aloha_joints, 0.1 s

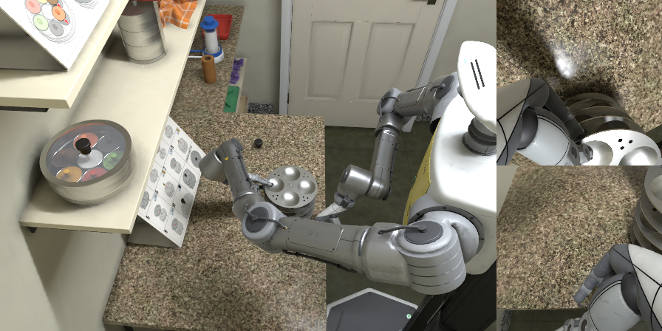R joints 24 43 -87 132 9 -61 114, 291 -1 942, -42 55 -72, 88 6 -47, 13, tips 15 30 134, 16 72 136, 7 47 80, -11 44 71. L joints 62 6 -61 50 94 -88 74, 548 -114 990, -85 -45 -27, -26 -8 96, 0, tips 17 -40 134, 18 -57 136, 7 -49 68, -11 -47 60. Torso joints 938. Base. Camera 221 687 2141, 28 -57 -77, -92 -40 -4
[1.079, 0.101, -1.061, 0.873, 1.645, -1.536, 1.290, 0.00, 0.017, -0.040, 0.134, 0.018, -0.057, 0.136, 0.007, -0.049, 0.068, -0.011, -0.047, 0.060, 0.412, 0.746, -1.522, 2.295, 0.159, -1.070, 1.989, 0.13, 0.015, 0.030, 0.134, 0.016, 0.072, 0.136, 0.007, 0.047, 0.080, -0.011, 0.044, 0.071, 0.938, 0.000, 0.000, 0.000]

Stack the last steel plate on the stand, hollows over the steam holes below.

[1.079, 0.101, -1.061, 0.872, 1.646, -1.536, 1.289, 0.01, 0.016, -0.036, 0.133, 0.017, -0.062, 0.135, 0.007, -0.048, 0.068, -0.011, -0.046, 0.060, 0.412, 0.746, -1.522, 2.295, 0.159, -1.070, 1.989, 0.13, 0.015, 0.030, 0.134, 0.016, 0.071, 0.136, 0.007, 0.047, 0.080, -0.011, 0.044, 0.072, 0.938, 0.000, 0.000, 0.000]
